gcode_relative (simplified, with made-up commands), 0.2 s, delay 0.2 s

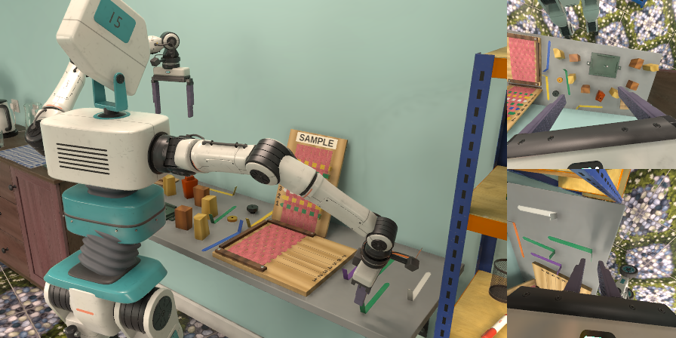R 90 -731 77, 38 17 -91, -91 23 -34, 30. L 504 66 407, 0 0 -100, 0 100 0, 128. Base. Camera -1012 -879 816, 87 36 -34, 38 -92 -1

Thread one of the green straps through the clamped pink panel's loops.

T1 G91 G1 X5.1 Y0.2 Z-12.9
